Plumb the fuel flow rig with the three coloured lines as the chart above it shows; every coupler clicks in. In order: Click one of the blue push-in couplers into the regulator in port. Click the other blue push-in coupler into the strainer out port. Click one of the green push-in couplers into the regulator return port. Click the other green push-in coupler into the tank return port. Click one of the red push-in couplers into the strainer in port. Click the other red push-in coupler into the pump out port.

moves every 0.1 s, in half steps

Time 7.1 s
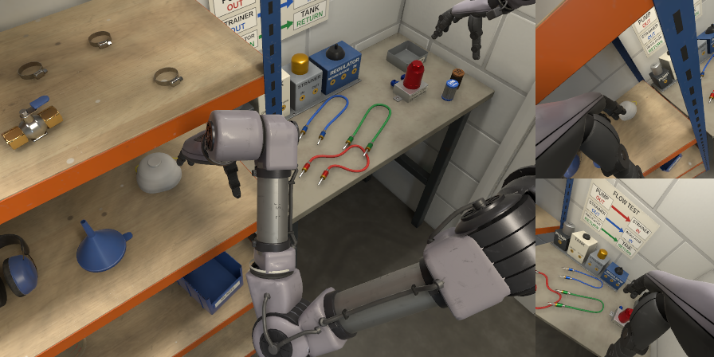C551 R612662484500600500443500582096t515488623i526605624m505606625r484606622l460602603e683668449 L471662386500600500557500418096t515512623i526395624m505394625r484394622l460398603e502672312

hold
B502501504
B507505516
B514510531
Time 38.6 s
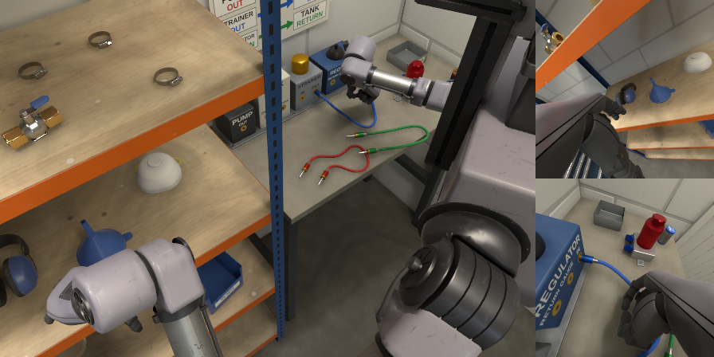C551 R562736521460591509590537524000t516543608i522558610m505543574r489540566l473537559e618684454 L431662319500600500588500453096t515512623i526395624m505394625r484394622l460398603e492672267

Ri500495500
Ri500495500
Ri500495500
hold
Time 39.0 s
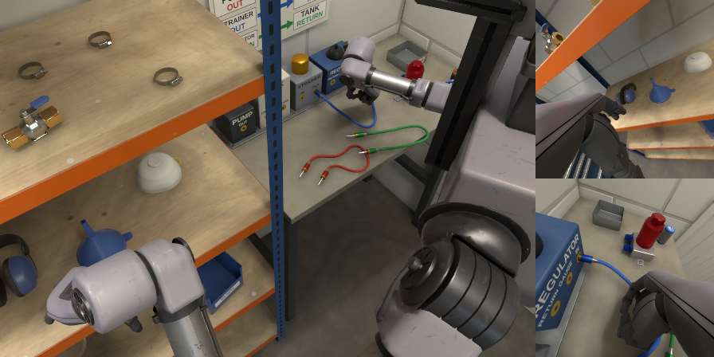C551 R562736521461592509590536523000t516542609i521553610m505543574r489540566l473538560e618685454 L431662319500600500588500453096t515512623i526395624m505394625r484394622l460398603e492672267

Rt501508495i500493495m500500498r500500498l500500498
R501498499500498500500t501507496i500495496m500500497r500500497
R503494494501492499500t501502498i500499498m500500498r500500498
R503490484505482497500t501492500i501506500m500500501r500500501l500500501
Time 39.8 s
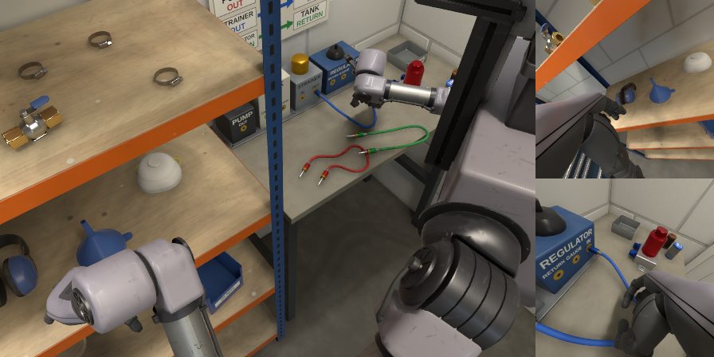C551 R565733509464593504577527558008t516530609i522563610m505543574r489540566l473538559e631683449 L431662319500600500588500453096t515512623i526395624m505394625r484394622l460398603e492672267

R515500430512452495500
R515502433512452495500
R512504441513452498500
R510506453514452499500
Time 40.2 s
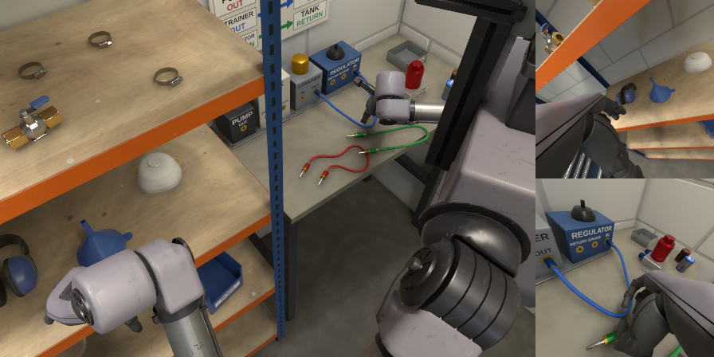C551 R568734495466594501551518584009t515530609i522563610m505543574r489540566l473538559e646681441 L431662319500600500588500453096t515512623i526395624m505394625r484394622l460398603e492672266

R507520471514452499500
R503540484511454502500
R501556496510462504500
R501562499509472502500
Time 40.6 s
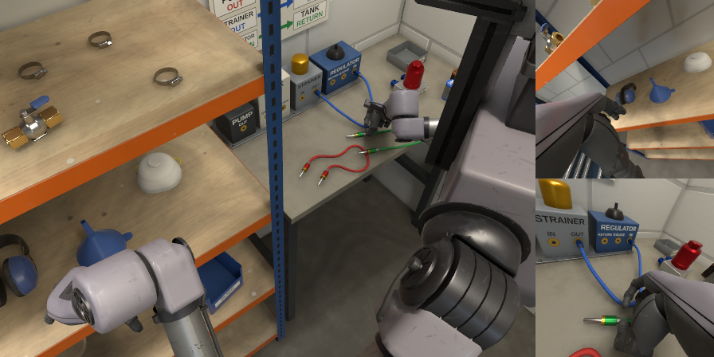C551 R569743492466594498522510597009t516530609i522563610m505543574r489540566l473538559e653679433 L431662319500600500588500453096t515512623i526395624m505394625r484394622l460398603e492672267

R500548500504486501500
R499532501
R500514503
R500508500499500501500i500501500
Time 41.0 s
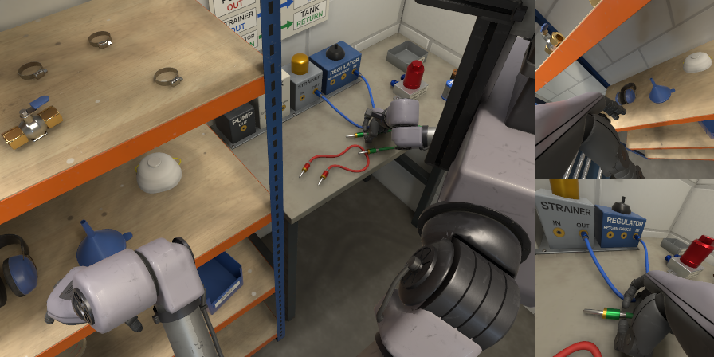C551 R569748492466594499517508598008t515530609i522562609m505543574r489540566l473538559e651683429 L431662319500600500588500453096t515512623i526395624m505394625r484394622l460398603e492672267

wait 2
Ri500502501
hold
Rt500502500i500500501
R500506494t500505500i500497501
R501508490497502500500t500505500
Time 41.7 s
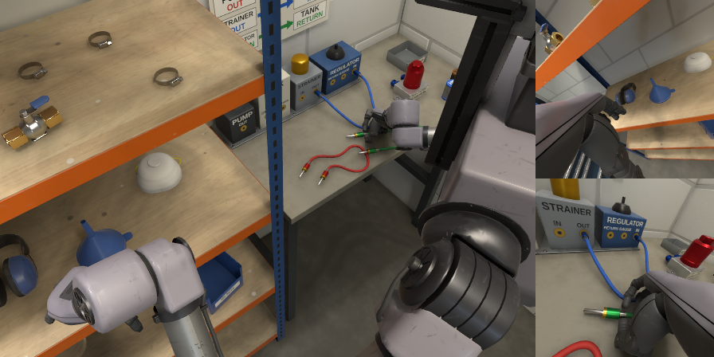C551 R569748492465594499517508598006t516533609i522563610m505543574r489540566l473538559e651683428 L431662319500600500588500453096t515512623i526395624m505394625r484394622l460398603e492672267

R502510486t500504500i500496500
R501512484497502500500t500503500i500499499
R502512486i500499499
Rt500502500
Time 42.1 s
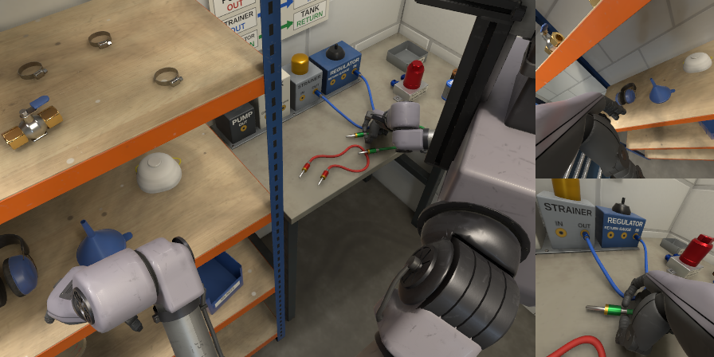C551 R569748491465594500518507598004t516536609i523565611m505543574r489540566l473538559e651684426 L431662319500600500588500453096t515512623i526395624m505394625r484394622l460398603e492672267

Rt500503500i500498499
Ri500498499
Rt500502500
R503510494t500502499i500499499
Rt500502500
Ri500499500
Ri500499500
Rt500502500i500499500
Rt500502500i500499500
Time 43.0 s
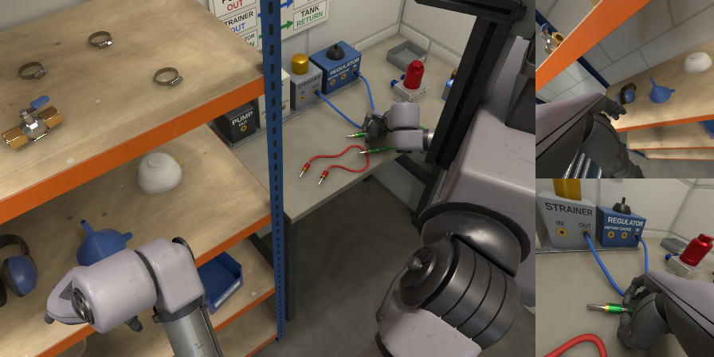C551 R569748490465594499518507598000t516541609i523567610m505543574r489540566l473538559e651684426 L431662319500600500588500453096t515512623i526395624m505394625r484394622l460398603e492672267

Rt500502500i500499500
Rt500503500i500499500
Ri500499500
Rt500503500i500499500
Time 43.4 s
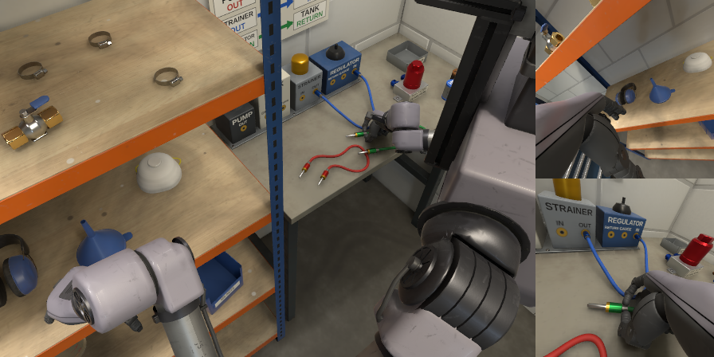C551 R569748490465594499518507598000t516544609i523568610m505543574r489540566l473538559e651684426 L431662319500600500588500453096t515512623i526395624m505394625r484394622l460398603e492672267

Rt500500499i500498499
Rt500503497i499495498m500500499r500500499
R504504498t500499498
R503498500t500492500i500494500m500500501r500500501
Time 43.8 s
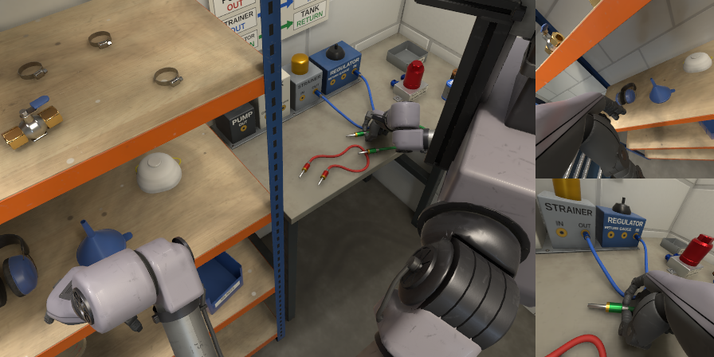C551 R569748490465594499518507598000t516545607i523566609m505543573r489540565l473538559e652683427 L431662319500600500588500453096t515512623i526395624m505394625r484394622l460398603e492672267

R503500494t500487502m500500501r500500501
R502502489i500495501
R502506489499502499500i500496500
R502508491i500496500
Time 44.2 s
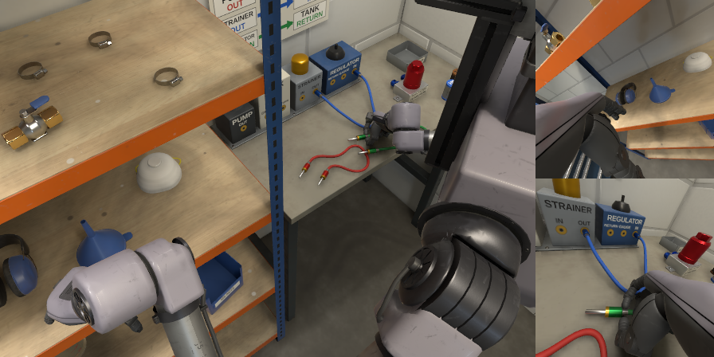C551 R569749488466594498519508598004t516533609i522561610m505543574r489540566l473538559e652684426 L431662319500600500588500453096t515512623i526395624m505394625r484394622l460398603e492672267

Ri500499500
Rt500499500
R500502500i500501500
hold
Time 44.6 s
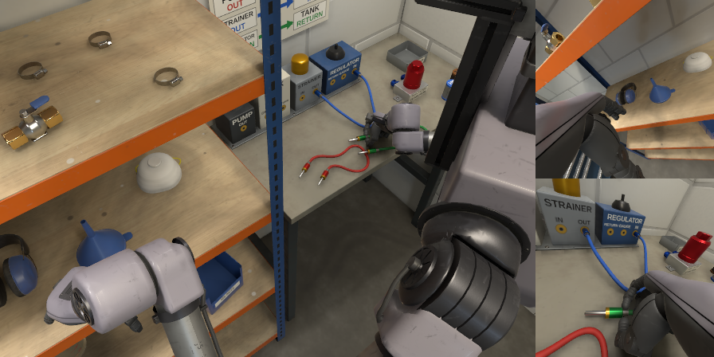C551 R569749488466594498519508598004t516532608i522560609m505543574r489540566l473538559e652684425 L431662319500600500588500453096t515512623i526395624m505394625r484394622l460398603e492672267

Rt500499500
hold
Rt500501500i500499500
R502502504500496500500t500505500i500495500
R503504508500492500500
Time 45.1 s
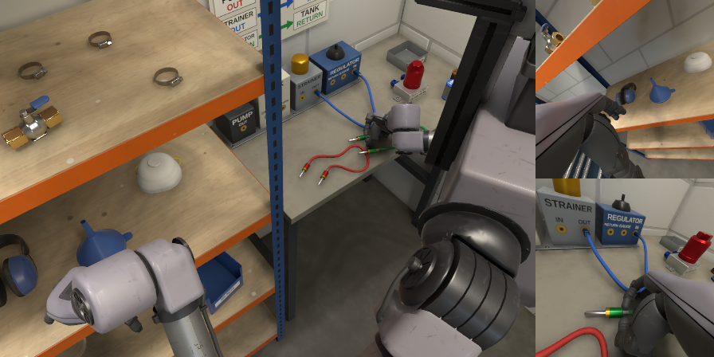C551 R569749488466594498518508598004t516533608i522560609m505543574r489540566l473538559e652684426 L431662319500600500588500453096t515512623i526395624m505394625r484394622l460398603e492672267

R502504507t500499500i500501500
R501504501500498500500t501506497i500495497m500500499r500500499l500500499
Rt501513494i499489493m500500497r500500497l500500497
R500500500t502518491i499484490
